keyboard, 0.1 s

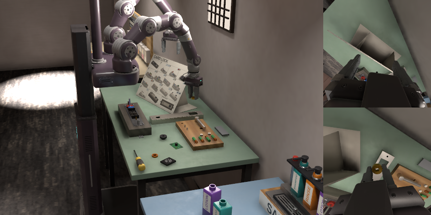R 184 816 2186, 2 100 1, 80 -1 -61, 30. L 58 624 2502, -1 100 -1, 88 0 -48, 94. Base. Camera 938, 0 38 93, 100 0 0

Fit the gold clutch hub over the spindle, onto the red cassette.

R> a26 r12 w6 q5 x30
